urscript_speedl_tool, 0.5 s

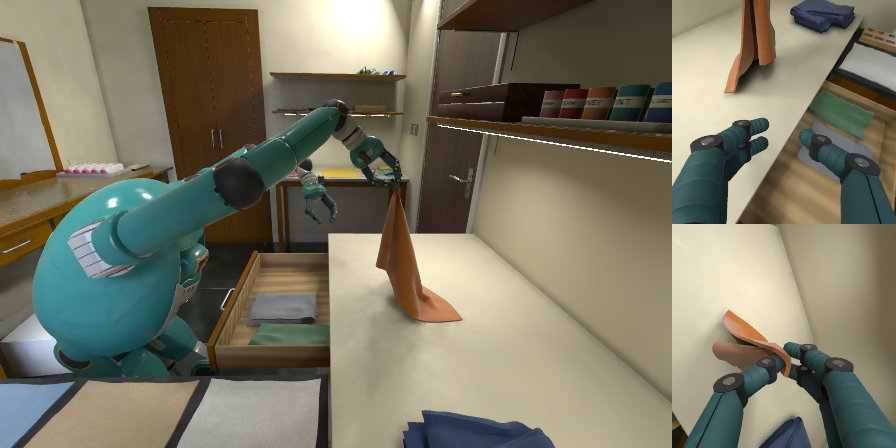R 156 184 798, 68 72 14, 72 -64 -27, 0, tips 0 -5 145, 12 8 148, -12 3 146. L -31 362 1000, 38 68 -62, -85 0 -53, 32, tips 0 25 145, 12 -24 146, -12 -25 146. Base. Camera 1347, 0 36 93, 100 -1 0

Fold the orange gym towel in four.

speedl(in_tool([0.050, 0.022, -0.079, 0.00, 0.01, -0.26]), a=5) # right
rq_move(255) # right
set_thumb([0.000, 0.000, 0.000]) # right
set_index([0.000, 0.000, 0.000]) # right
set_middle([0.000, 0.000, 0.000]) # right
speedl(in_tool([0.000, 0.000, 0.000, 0.00, 0.00, 0.00]), a=5) # left
rq_move(190) # left
set_thumb([0.000, 0.000, 0.000]) # left
set_index([0.000, 0.000, 0.000]) # left
set_middle([0.000, 0.000, 0.000]) # left
set_base([0.000, 0.000, 0.000])
